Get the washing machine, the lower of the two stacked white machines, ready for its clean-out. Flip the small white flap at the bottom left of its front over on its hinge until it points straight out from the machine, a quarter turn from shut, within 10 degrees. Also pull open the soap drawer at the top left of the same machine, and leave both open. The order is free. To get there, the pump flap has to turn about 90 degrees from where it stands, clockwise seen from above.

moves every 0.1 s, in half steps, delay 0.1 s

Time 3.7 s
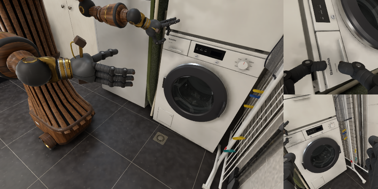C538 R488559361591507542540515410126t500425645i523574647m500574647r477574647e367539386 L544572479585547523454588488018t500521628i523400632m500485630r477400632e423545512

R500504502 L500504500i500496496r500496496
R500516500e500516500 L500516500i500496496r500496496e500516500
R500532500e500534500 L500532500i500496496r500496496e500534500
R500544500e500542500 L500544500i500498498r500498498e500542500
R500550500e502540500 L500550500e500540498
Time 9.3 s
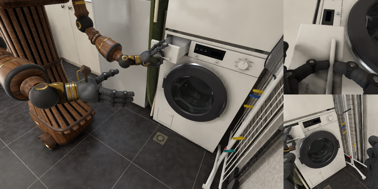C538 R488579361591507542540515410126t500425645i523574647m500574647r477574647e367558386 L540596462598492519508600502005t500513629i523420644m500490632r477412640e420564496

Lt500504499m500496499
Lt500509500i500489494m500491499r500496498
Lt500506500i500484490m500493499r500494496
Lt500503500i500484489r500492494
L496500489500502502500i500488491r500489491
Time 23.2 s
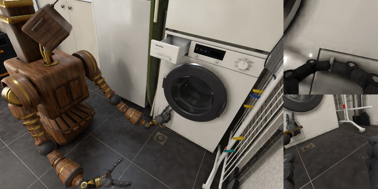C538 R488740361591507542540515410126t500425645i523574647m500574647r477574647e367719386 L579742485592488538515599497001t500511629i523404635m500492630r477398630e457710495

L488498486498520500500i500507504r500506505
L481498481498528500500i500507504r500506505
L477498480498532500500i500507504r500506505
L473498480498534498500i500507504r500507505
L469498479498534498500t500482486i500507504
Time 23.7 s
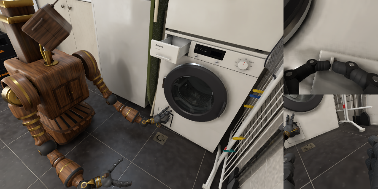C538 R488740361591507542540516410126t500425645i523574647m500574647r477574647e367719386 L575742480598488516513599493001t500511629i523415641m500492630r477406636e444719507

L464498481500534500500
L458498482498532500500i500504502m500528477r500504502
L452498485498530500500
L447498488498526502500r500504502
L444498494498522502500r500505503
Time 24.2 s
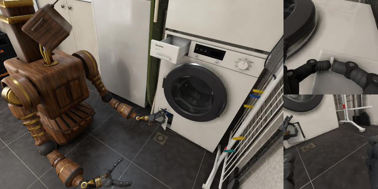C538 R488740361591507542540515410126t500425645i523574647m500574647r477574647e367719386 L563742474598489485509599490001t500511629i523421645m500493631r477414641e432723521

L443498500498516502500
L446498506497514504500i500501500m500528475r500505502
L448498512499512504500
L447498518500512502500
L448498523500512502500r500503501
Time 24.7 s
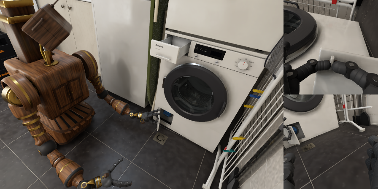C538 R488740361591507542540516410126t500425645i523574647m500574647r477574647e367719386 L548742474595493470504599488001t500511629i523423645m500493632r477420644e420723534

L453498527500510502500
L461498531500508502500
L470498528500506502500t500486490m500523482
L480498523500506502500t500495497m500509495r500499500
R500500500 L489498519t500501500m500499500
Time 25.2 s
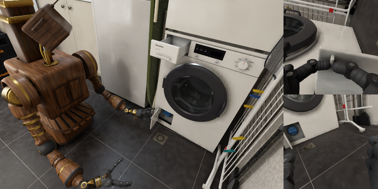C538 R488740361591507542540516410126t500425645i523574647m500574647r477574647e367719386 L536742480592496461500599489001t500511629i523423645m500493632r477422645e413719548

L496498512t500502500m500498500
Lt500504500m500496500
Lt500505500m500496500
L502500500500500500500t500510501i500488494m500490499r500489494
Lt500507500i500483491m500492499r500486492
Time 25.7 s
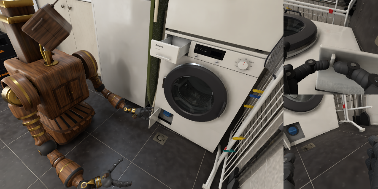C538 R488740361591507542540515410126t500425645i523574647m500574647r477574647e367719386 L535742482592496460500599489009t500515629i523422645m500489632r477421645e413718549

Lt500503500i500481488r500485491
L500500502t500499500m500499500r500487491
L489500508t500504500i500492493m500495500r500489492
L473500516t500500501i500494495m500499500
L463494519502496500500t500509500i500495496m500491499r500496496
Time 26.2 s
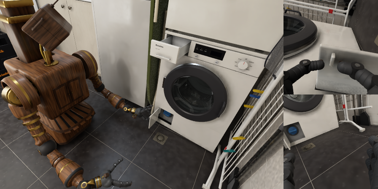C538 R488740361591507542540515410126t500425645i523574647m500574647r477574647e367719386 L533742483592496460500599489022t500521629i523401632m500481631r477400632e411717552

L455486519506488503500t500514502m500485504
L455478516507482505500t500517508m500481510r500498498
L462474509507480507500t500516510r500496496
L467472503509478507500r500496496
L467472501511478508500m500498502
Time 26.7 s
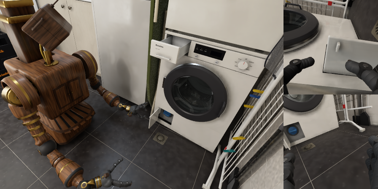C538 R488740361591507542540515410126t500425645i523574647m500574647r477574647e367719386 L522737487596502473496600494059t500538637i523397629m500461640r477401632e399716554

L467472501511478508500t500502502r500496496
L473478502509482507500r500496496
L482484501505486505500
L492490501
L498496500
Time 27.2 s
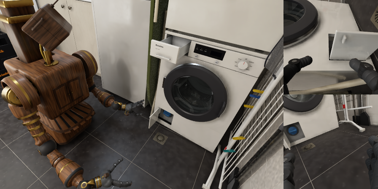C538 R488740361591507542540515410126t500425645i523574647m500574647r477574647e367719386 L515732488599510490490599501065t500543640i523397629m500460641r477401632e391718547

L500500500500500500500r500496496
hold
hold
Lr500496496
L500498500
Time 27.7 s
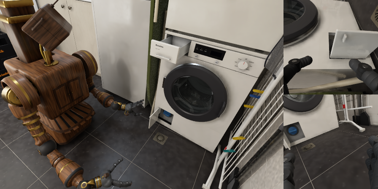C538 R488740361591507542540515410126t500425645i523574647m500574647r477574647e367719386 L515732488599510490490599501064t500542640i523397629m500460641r477401633e391718547

hold
Lr500496496
hold
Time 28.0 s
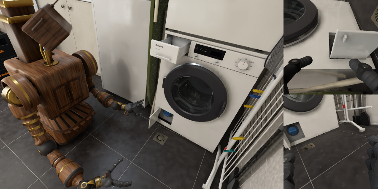C538 R488740361591507542540515410126t500425645i523574647m500574647r477574647e367719386 L515732488599510490490599501064t500542640i523397629m500460641r477402633e391718547

hold
hold
Lr500496496
hold
hold
hold
Lr500494494
hold
Lr500496496
Lr500496496
hold
Lr500496496
hold
hold
hold
Lr500496496
hold
hold
hold
Lr500494494
hold
hold
Lr500496496
hold
hold
hold
hold
Lr500496496
hold
hold
hold
Lr500496496
hold
hold
hold
Lr500496496
hold
hold
hold
Lr500496496
hold
hold
hold
Lr500496496
hold
hold
hold
Lr500496497
hold
hold
Lr500496496
hold
Lr500496497
hold
hold
Lr500499499
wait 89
done
